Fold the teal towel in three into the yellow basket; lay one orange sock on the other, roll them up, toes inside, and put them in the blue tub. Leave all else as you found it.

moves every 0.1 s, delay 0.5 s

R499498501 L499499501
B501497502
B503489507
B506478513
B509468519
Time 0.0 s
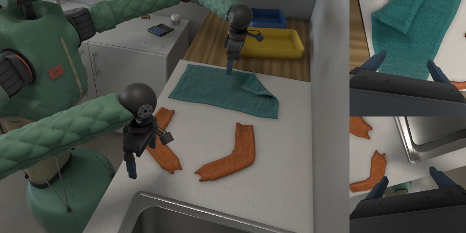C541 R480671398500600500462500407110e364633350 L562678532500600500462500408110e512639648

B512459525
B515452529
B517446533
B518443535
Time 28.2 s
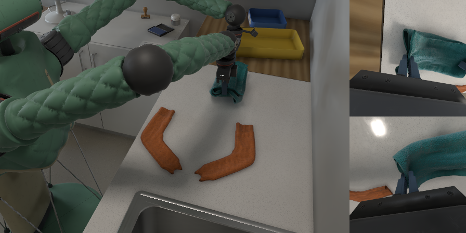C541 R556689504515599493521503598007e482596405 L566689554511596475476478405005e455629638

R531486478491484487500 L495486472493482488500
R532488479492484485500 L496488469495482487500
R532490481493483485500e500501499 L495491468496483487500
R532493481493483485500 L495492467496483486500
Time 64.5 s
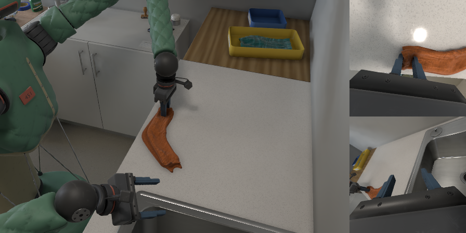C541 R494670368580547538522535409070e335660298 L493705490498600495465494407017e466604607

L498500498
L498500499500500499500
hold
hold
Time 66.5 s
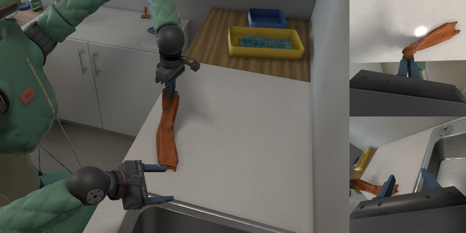C541 R499670380580546538523535409070e345652299 L500666470501600501445501417005e463587589

R508487546497488493500e535478508 L530454493504510495500e501493469
R508487546497488493500e536478510 L530453492505510495500e501494467
R507486545497489494503e537479511 L529454492505510495500e501495465
R506487544497490495500e536481512 L529454493504509494500e501495465
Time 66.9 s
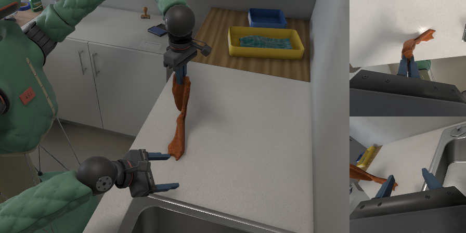C541 R502667392578543544533531411076e355645300 L510646465506600506434508425005e462582580

R506489539497490495500e533484512 L528456493504509495500e501497466
R504490531498492495500e527488510 L522464495503508496500e502499468
R502493521499495497500 L515476497502506497500
R500496512 L507487499
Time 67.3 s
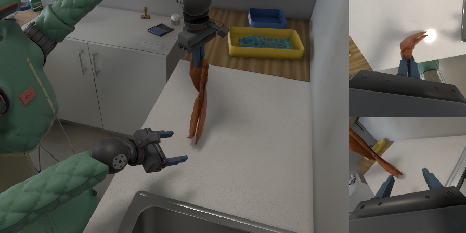C541 R506662411574539555551523417079e368635304 L524626461513599511425517436005e460577568

R499497506499499499500 L501494500501501499500
hold
R498499502500500500500
hold
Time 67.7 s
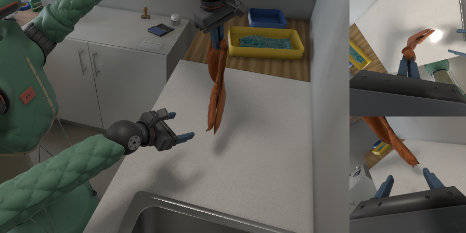C541 R509658426568536563562516424079e378630307 L535610458521597514419525447005e459575559

R499499502
hold
hold
hold
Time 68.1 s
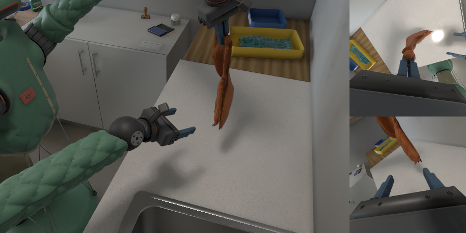C541 R509657427568536564563515424079e379629308 L536608457522597514419526448005e459575558

hold
hold
hold
hold
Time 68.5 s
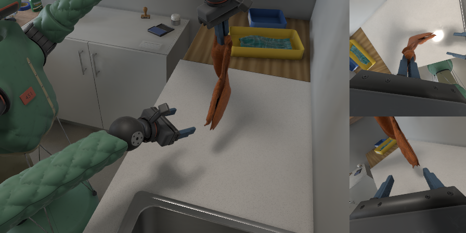C541 R509658427568536564563515424079e379629308 L536609457522597514419526448005e459575558

hold
hold
hold
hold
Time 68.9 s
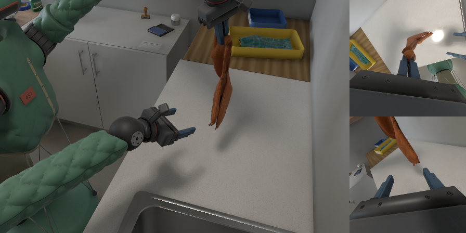C541 R509658427568536564563515424079e379629308 L536609457522597514419526448005e459575558

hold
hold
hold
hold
